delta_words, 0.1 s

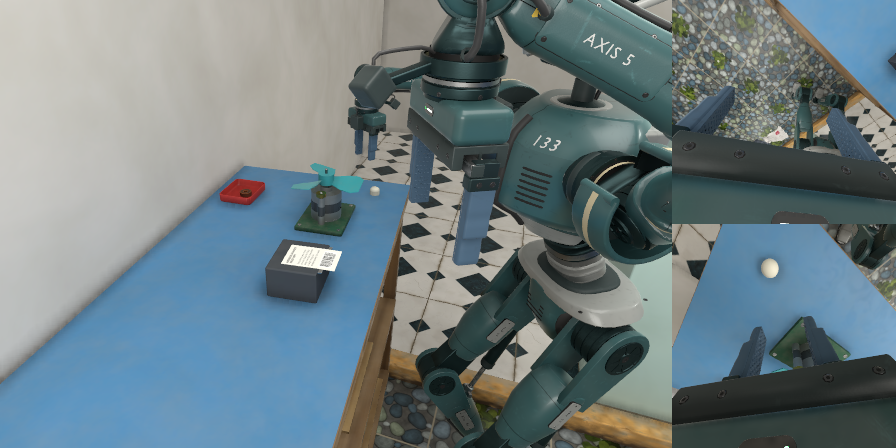R 88 486 1267, 0 100 0, 59 0 -81, 46. L 104 220 403, 0 100 0, -19 0 98, 110. Base. Camera 635, 1 49 87, 100 -1 0

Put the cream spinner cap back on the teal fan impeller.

R right 29 down 46 away 31 cw 15 L right 0 tipaway 0 B500500500
